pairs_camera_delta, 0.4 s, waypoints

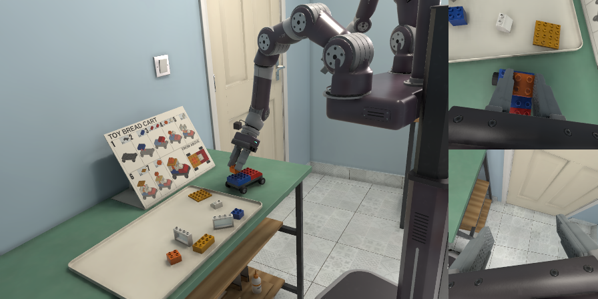R 439 -371 1533, -47 58 67, 23 -65 72, 94. L 40 60 1304, -41 91 -7, -63 -22 75, 30. Base. Camera 611, -9 -93 -35

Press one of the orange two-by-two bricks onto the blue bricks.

R: position x=-1 y=+0 z=+0 rotation rx=+0.0 ry=+0.0 rz=+0.0 | L: position x=+12 y=+8 z=+1 rotation rx=-1.2 ry=-2.4 rz=+1.0 grip=-30 | base forward=+0 left=+0 turn_left=+0.0
